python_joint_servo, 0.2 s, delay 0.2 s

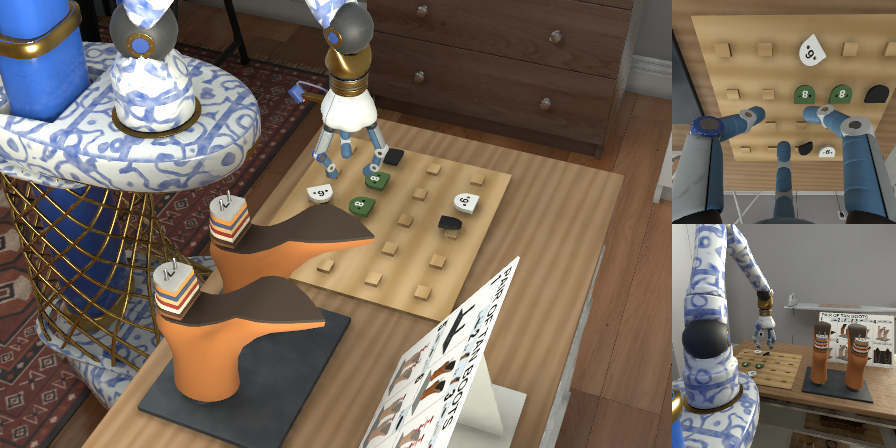R joints -22 20 -32 120 15 43 -77, 458 -38 146, 0 0 -100, 54 84 0, 50, tips 0 -33 146, 28 17 146, -28 16 147. Torso joints 445. Base. Camera 882 -1193 1100, -27 70 -66, 94 35 -2
arm.servo_j([-0.392, 0.341, -0.566, 2.099, 0.265, 0.754, -1.339])
arm.gripper.move(0.050)
arm.move_thumb(0.000, -0.033, 0.146)
arm.move_index(0.028, 0.017, 0.146)
arm.move_middle(-0.028, 0.016, 0.147)
torso.move(0.445)
base.move(0.000, 0.000, 0.000)

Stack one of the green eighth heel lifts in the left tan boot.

arm.servo_j([-0.409, 0.501, -0.473, 2.139, 0.423, 0.570, -1.369])
arm.gripper.move(0.049)
arm.move_index(0.029, 0.017, 0.146)
